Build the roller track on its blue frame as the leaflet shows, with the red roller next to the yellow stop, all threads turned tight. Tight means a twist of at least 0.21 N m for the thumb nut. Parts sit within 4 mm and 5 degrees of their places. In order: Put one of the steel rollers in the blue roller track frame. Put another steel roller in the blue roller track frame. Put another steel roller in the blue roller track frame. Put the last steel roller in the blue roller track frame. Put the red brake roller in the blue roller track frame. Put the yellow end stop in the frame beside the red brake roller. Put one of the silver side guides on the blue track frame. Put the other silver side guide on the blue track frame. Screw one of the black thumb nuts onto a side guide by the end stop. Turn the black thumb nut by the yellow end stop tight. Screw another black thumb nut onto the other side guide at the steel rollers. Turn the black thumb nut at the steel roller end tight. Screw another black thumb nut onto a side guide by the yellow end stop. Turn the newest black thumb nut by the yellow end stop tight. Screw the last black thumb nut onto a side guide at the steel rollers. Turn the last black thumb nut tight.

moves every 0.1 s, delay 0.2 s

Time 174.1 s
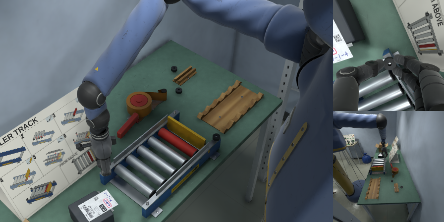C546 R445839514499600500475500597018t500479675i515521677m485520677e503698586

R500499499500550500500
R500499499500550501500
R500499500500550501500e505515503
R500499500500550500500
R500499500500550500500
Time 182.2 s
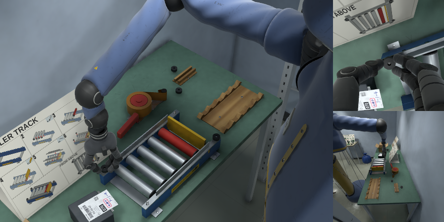C546 R444839514500600500595500533018t500478677i515520678m485519678e507707589

R501498500500551500500
R501498500501551500500e504511502
R502498500501551500500
R502498500501550501500
R502498500500550501500
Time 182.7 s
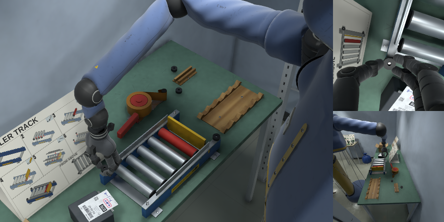C546 R444839515500600500582500443018t500478677i515520678m485519678e510714590

R502498499500549501500e505509502
R502498499500549500500
R503498499500548500500
R503498499500548500500
R503498498501548500500
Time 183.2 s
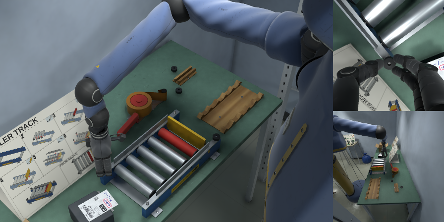C546 R444839515500600500505500400018t500478677i515520678m485519678e512720591

R503498498501548500500e502509499
R503498497500548501500
R503498497500549501500
R502498497500549500500e503509499
R502498497500548500500
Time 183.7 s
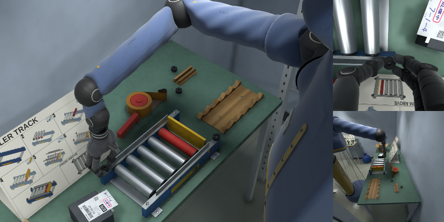C546 R445839515499600500425500434018t500478677i515520678m485519678e515726591

R502498496500548500500
R502498496500548500500
R501498497500538500500t500507497i500494498m500495498e500504499
R501498497500521500500t500499500i500499500m500499500e498496500
R501498497500508500500t500498500i500501500m500501500
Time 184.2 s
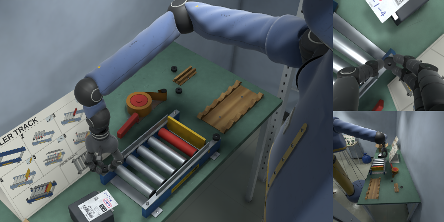C546 R445839515500600500401500517018t500479677i515520678m485519678e517731591

Rt500497500i500502500m500502500
Rt500497500i500504500m500503500
Rt500497500m500503500
hold
R501498499500489500500
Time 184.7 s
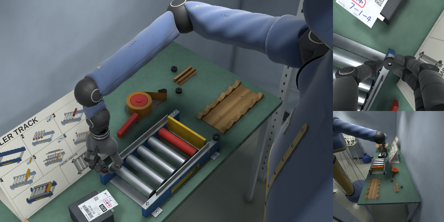C546 R445839514500600500407500536025t500475677i515523679m485522678e516730591

R501497500500470500500e498491502
R501497500500456500500m500501500
R501497500500452500500i500500499
R500497500500451500500
R500497500500451500500e496489500
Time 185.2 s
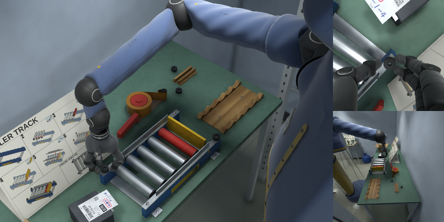C546 R445839514500600500400500500029t500473677i515525679m485524679e515727591

R500497500500452499500
R500497500501452500500
R501498499501451500500
R500498499500451500500e496490499
R499498499500452499500
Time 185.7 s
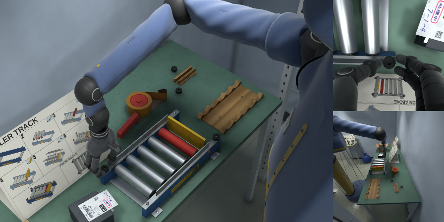C546 R445838515500600500438500422029t500473677i515525678m485525679e513722591

R500499499500452499500
R500499499500451500500e496490499
R500498499500451500500
R500498498500452500500
R500498498500452500500e495488498
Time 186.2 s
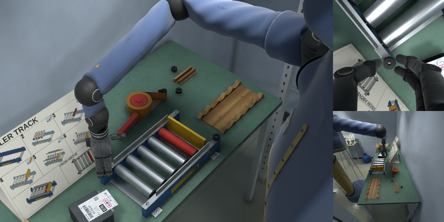C546 R444838515500600500523500403029t500473677i515525678m485525679e511716591

R500498498500451500500
R500498498500450500500
R501499498500449500500
R501499498501449500500e494488496
R500498498501449500500
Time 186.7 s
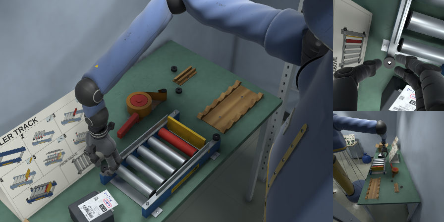C546 R444838514500600500591500458029t500473677i515525678m485525679e508710590

R501498498500449499500
R502498499500449499500e495486497
R501498498500449500500
R501499498500450500500
R502500498500450499500e495487496
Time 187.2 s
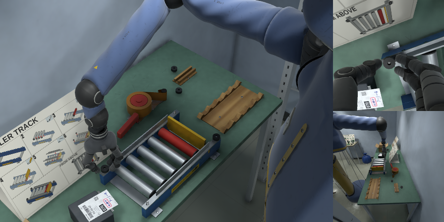C546 R444838514500600500587500549029t500473677i515525678m485525679e505702588

R502500499500449499500
R502499499500449500500
R502500499500449500500m500501500
R502500499500455500500t500505500i500495500m500494500e493487493
R502499499500472500500m500494500
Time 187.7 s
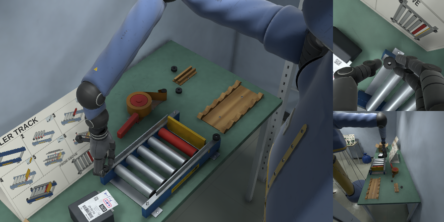C546 R445839514500600501512500599029t500473677i515525678m485524678e502695585

R501498499500489500500t500505500i500495500m500494500
Rt500501500i500499500m500499500
Rt500506498i500495498m500495498
Rt500512495i500491496m500491496
Rt500515494i500488496m500489496
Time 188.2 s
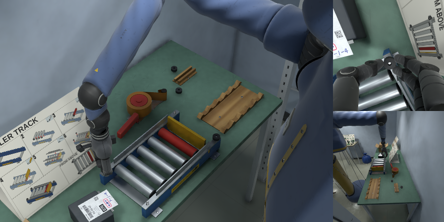C546 R445839514499600500468499595022t500477677i515522678m485520679e500691583

R501498499500506500500
R500498499500524500500m500489497
R500498499500542500500m500489496
R500498499500550500500
R500498499500551501500e506517505
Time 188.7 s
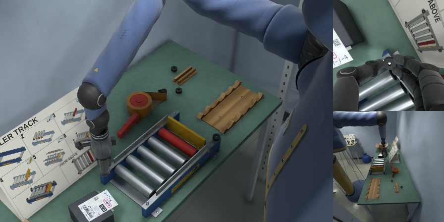C546 R445839514500600500491500600018t500479676i515520678m485519678e501692584

R500498499500551501500
R500499499500551501500
R500498500500551500500e505515504
R500498500500551500500
R500498499501550501500
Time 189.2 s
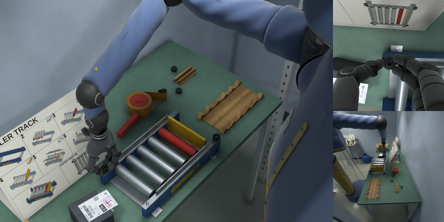C546 R444839514500600500575500566018t500478676i515520678m485519678e504701587

R501499500501551501500
R501498500500551501500e506513504
R501498500500551501500
R501498500500551501500
R501498500500550500500
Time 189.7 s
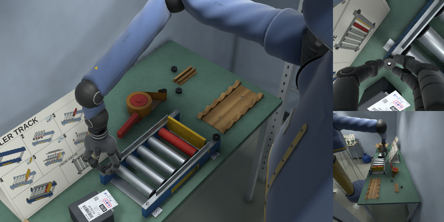C546 R444839514500600500598500479018t500478676i515520678m485519678e507708589

R502498500500550500500e505512502
R502498499500550501500
R502498499500549501500
R502498499500549500500
R502498499500548500500e503510500
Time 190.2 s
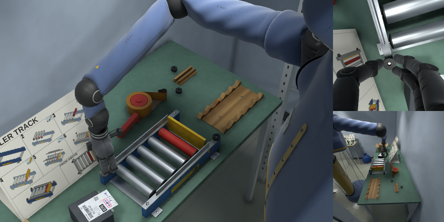C546 R444839515499600500541500409018t500478676i515520678m485519678e510715591

R502498498500549500500
R502498498500549501500
R502498498500548501500
R502498498500548500500e503509500
R502498498500549500500
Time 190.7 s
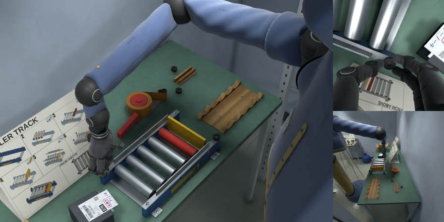C546 R445839515499600500455500411018t500478676i515520678m485519678e513721591

R502498497501548500500
R502498497500548500500
R502498497500549500500e503508500
R502498497500549500500
R501498497500545500500t500511496i500492497m500492497
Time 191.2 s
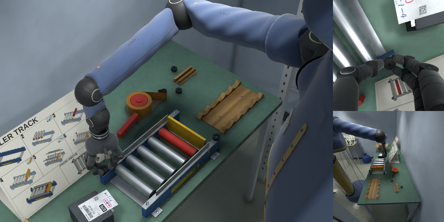C546 R445839515500600500402500479018t500479676i515520678m485519678e515727591

R501498497500530501500t500503499i500497499m500497499e501502500
R501498498500514501500t500499500i500501500m500501500
R501498498500504500500t500498500i500502500m500502500e498495500
Rt500497500i500503500m500503500
Rt500497500
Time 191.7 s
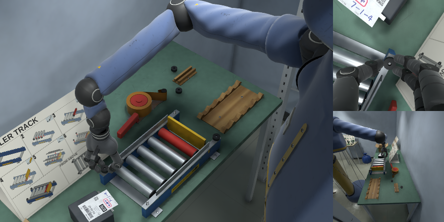C546 R445839514499600500406499534021t500477676i515521678m485521678e516728591

Rt500498500
R501498499500496500500
R501497500500479500500
R501497500501461500500
R501497500501452500500e496489500
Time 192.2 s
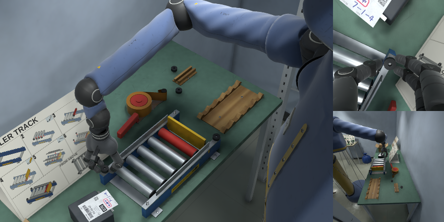C546 R445839514500600500404500529027t500475676i515524678m485523678e515727591

R500497499500450499500m500501500
R500496500500450499500i500501500
R500497500500451500500
R501498500500450500500t500499500m500501500e497489501
R500498500500450500500
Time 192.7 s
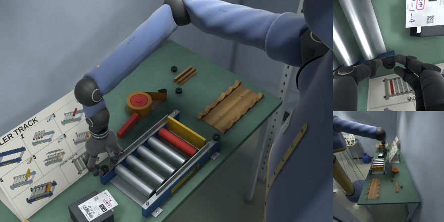C546 R445838515500600500417500444027t500475676i515524678m485524678e513722591

R499497499500451500500
R500498500500451499500e495489498
R500499499500450499500
R499499498500450500500
R500498498500450500500e495488498
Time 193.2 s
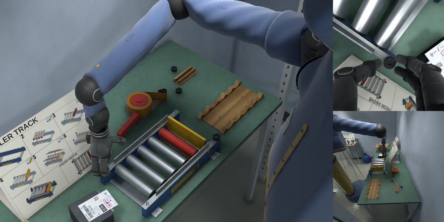C546 R445838515500600500494500400029t500474676i515525678m485525678e511716591

R500498499500450500500
R500498498500451500500
R500498498500450500500
R500498498500450500500e494488496
R500498499500450500500
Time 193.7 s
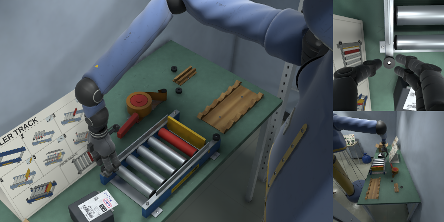C546 R444838514500600500576500435029t500474676i515525678m485525678e509710590

R501499498500451500500
R502500498500451500500e494487496
R501499498500450500500
R501499498501450500500
R501499498500451500500
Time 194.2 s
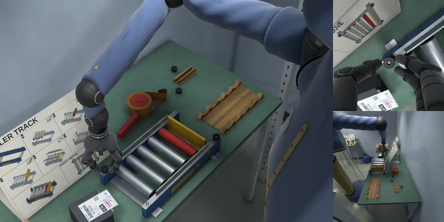C546 R444838514500600500598500521029t500474676i515525678m485525678e506703588

R502500499500450499500e495488496
R502500499500451500500t500502500i500498500m500497500
R502500498500465500500t500505500i500496500m500495500
R501498498500484500500i500495500m500495500
R501500499500495500500t500505500i500495500m500495500
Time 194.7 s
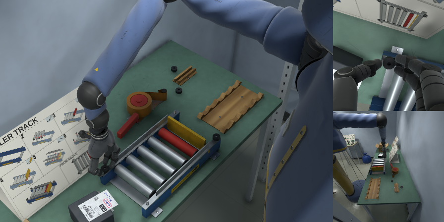C546 R445839514499600500545500589026t500475676i515524678m485523678e502696585

Rt500499500i500501500m500498500
Rt500504499i500497499m500497499
Rt500510496i500493497m500493497
R500499499500502500500t500515494i500488496m500489496
R500499499500517500500m500490496
R500499499500536500500t500514495m500490496
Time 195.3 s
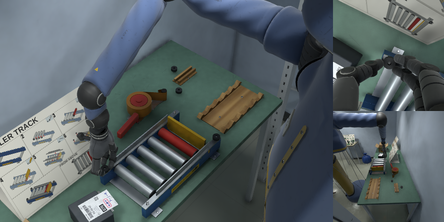C546 R445839514499600500538500593020t500478676i515521678m485519678e502695585

R500499500500548500500
R500499500500550501500e506516505
R500499500501550501500
R500499500500550500500
R500499500500551500500e506516504
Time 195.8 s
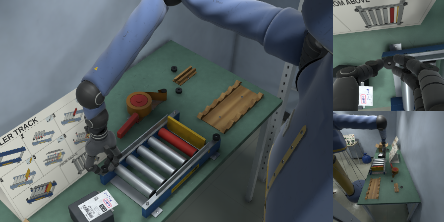C546 R444839514500600500585500553018t500479676i515520677m485519678e504701587

R501499500500550501500
R501499500501550501500
R502499500500550500500e505513503
R502499500500550500500
R502499500500550500500
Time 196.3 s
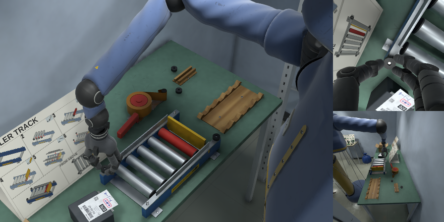C546 R444839514499600500593501464018t500479676i515520677m485519678e508709589

R502499500500550500500
R502499499500550500500e505513502
R503499499501550500500
R503499499501550500500e504511501
R503499498500550501500
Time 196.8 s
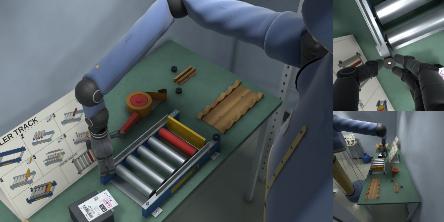C546 R444839515500600500527500404018t500479676i515520677m485519678e510715591

R503499498500550501500
R503499498500550500500e504511501
R502499498500550500500
R502499497500550500500
R502499497500551500500e504511500
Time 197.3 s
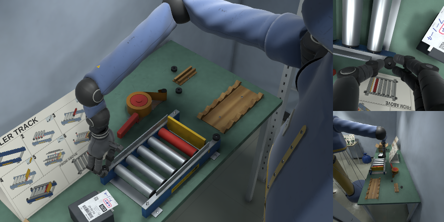C546 R445839515500600500440500420018t500479676i515520678m485519678e513721591

R502499497500551501500
R502499497500550501500
R501499497500550501500t500512495i500490497
R501499497500538500500t500506498i500495499m500495499e500504499
R501499497500520500500t500499500i500499500m500501500e497495499
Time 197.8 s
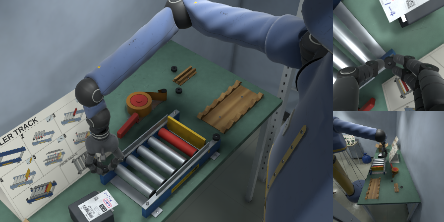C546 R445839515499600500400499500018t500479676i515520678m485519678e515727591

R501498497500507500500t500498500i500501500m500501500
Rt500497500i500503500m500502500
R501499499m500502500
Rt500498500
Rm500501499
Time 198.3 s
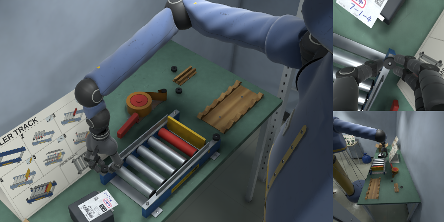C546 R445839514500600500407500537022t500477676i515522678m485522678e514726591

R501498499500487500500
R501497499500468500500e498492501
R500496500500455500500
R500496500500452500500
R501497500500451500500e497490500
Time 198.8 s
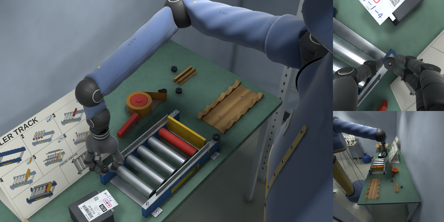C546 R445839514500600500400500507026t500475676i515524678m485524677e514725591

R500498500500451500500t500499500i500501500m500501501
R499497500500452500500
R500499500501452499500e496491499
R500499500501451500500t500499500
R500500499500451500500e495489498
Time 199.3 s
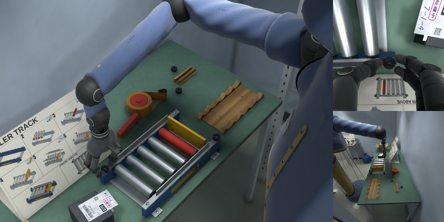C546 R445838515499600500433500426028t500474676i515524678m485525678e513719592

R500500499500452499500
R499499499500452499500
R500501499500451500500e496491498
R500500499500451500500
R500500498500451500500
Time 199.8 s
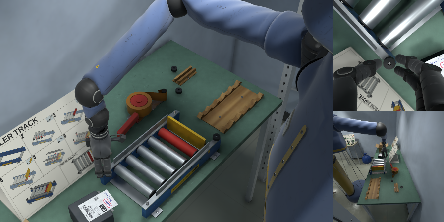C546 R444839515500600500516500401028t500474676i515525678m485525678e510714591

R500500498500452500500e494489496
R500500498500452500500
R501499498500455500500
R501500499500471500500
hold
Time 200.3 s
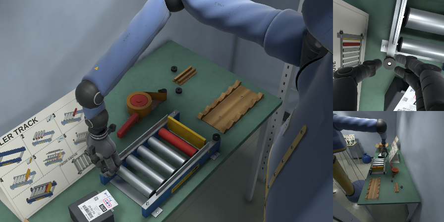C546 R444840514500600500587500451028t500474676i515525678m485525678e507707589

hold
hold
Rt500507500i500495500m500495500
Rt500509500
Rt500504501i500495500m500494500
Rt500498500i500499500m500498500
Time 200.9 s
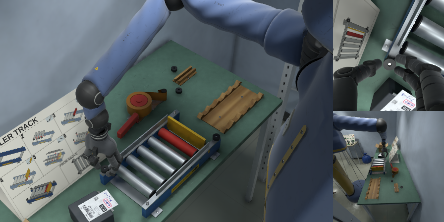C546 R444840514500600500594500466026t500475676i515524678m485524678e506706589

Rt500510496i500492497m500492497
Rt500521491i500484494m500485494
Rt500529486i500479491m500479491
Rm500479491
Ri500479492
Rt500527487
hold
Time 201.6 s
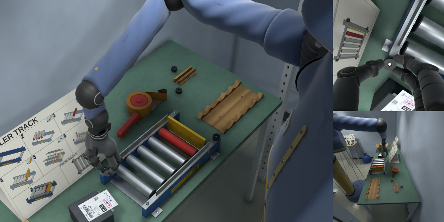C546 R444840515500600500594500466017t500480676i515520677m485519678e506706589

hold
R502498499501520500500
R502498499500541500500e504511502
R502498499500550501500
R502498499500550501500
R502497499500546500500e505512503
R502497499500542500500
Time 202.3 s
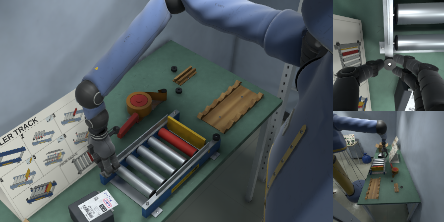C546 R444840515500600500562500422017t500480676i515519678m485519677e508709589

R502498498500535500500
R502498498500528500500
R502498498501518500500
hold
hold
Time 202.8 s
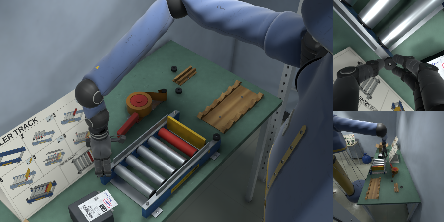C546 R444840515500600500504500400017t500480676i515519677m485519677e510715591

R502498498500515501500
R502498498500527501500e503504502
R501497498500521501500
R499497498500509500500i500484493m500477491
hold
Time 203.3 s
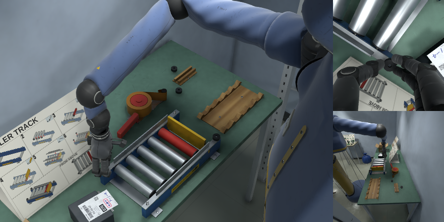C546 R445840515500600500479500402016t500480676i515516677m485521678e511716591

hold
Rt500514494i500493497m500488496
Rt500501500i500499500m500499500
Rt500499500i500501500m500501500
Rt500498500i500503500m500502500
Rt500497500i500504500m500503500
Rt500495500i500509500m500505500
Rt500494500i500510500m500504500
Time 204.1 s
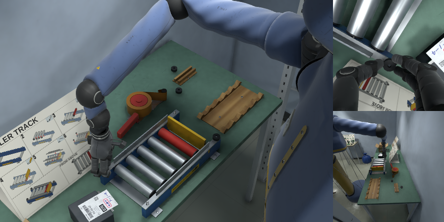C546 R445840515500600500476500403020t500477676i515517677m485523678e511716591

Rt500497500i500509500m500502500
R501499499i500503501
hold
R501494499
R501486499e500491502
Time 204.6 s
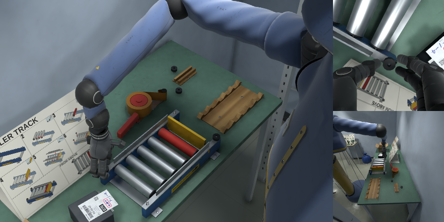C546 R445840515500600500475500403034t500472676i515528678m485527678e510716591

R502479503t500499500i500501500m500501500e502482506
R505476510500499500500i500501500
R510478522500496500500
R516484535500492500500
R518490542500487500500
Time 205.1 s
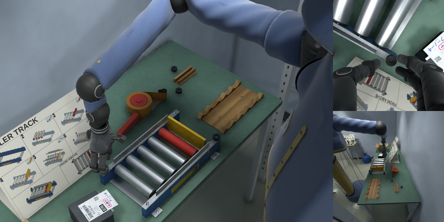C546 R446833517499600500476500403034t500471676i515528678m485528678e512710593

R518495542500483499500e530490524
R517497538501481499500e526489520
R515498535501481500500
R515499534500481500500
R516499535500481499500
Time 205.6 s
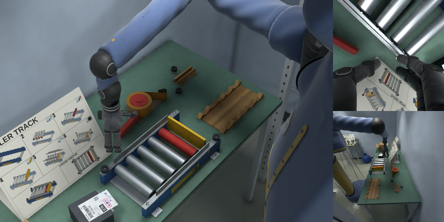C546 R454829537500600500501500400035t500471676i515528678m485528678e527704606

R516499535500481499500
R515498534500481500500
R515498534500481500500e527494514
R515498534501481500500e526492513
R515498534501481500500e526494512
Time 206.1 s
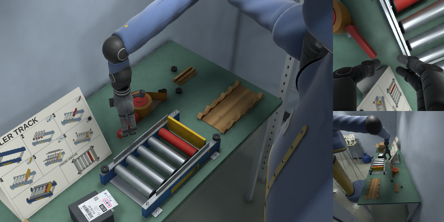C546 R462829557500600500536500407035t500471676i515528678m485528678e543701615

R516499535500481500500e528497512
R515499535500481500500e527497511
R515499534500481500500e526496510
R515498534501481500500e525495509
R516498535501481500500
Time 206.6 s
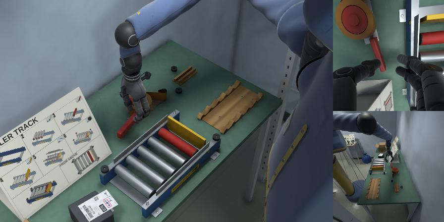C546 R470829576500600500566500425035t500471676i515528678m485528678e557698622

R516499534500481500500
R515498535500481500500
R515498535501481500500
R515498534501481500500
R515498534500481500500e518496505
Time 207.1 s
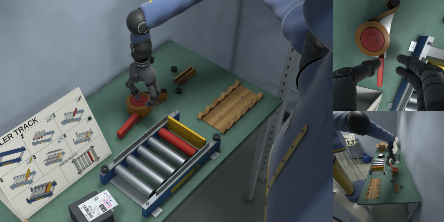C546 R478829595500600500588500453035t500471676i515528678m485528678e571696626

R515498534500481500500
R515498535500481500500
R516498535501481500500
R516499535501480500500
R515498534501481500500e512497502
